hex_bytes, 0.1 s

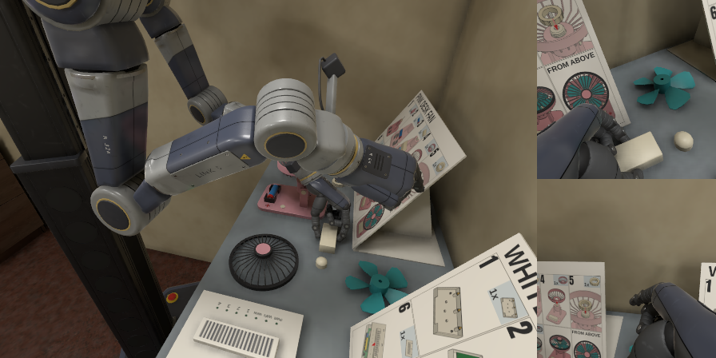R 176 252 383, 25 74 62, 92 0 -38, 72, tips 15 -12 123, 15 106 124, 6 44 75, -10 40 66, -21 39 60. L 130 471 488, -10 93 -36, -96 0 29, 19, tips 15 -23 125, 15 -71 126, 6 -44 74, -10 -40 66, -21 -39 60. Base. Camera 490, -2 54 84, 100 3 0

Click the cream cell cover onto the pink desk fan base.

800800800800800800411800800800800800800800800800800800800800800800800800800800800800FC681A7667AB8218937A48008007F38008007F38008007F3800800800
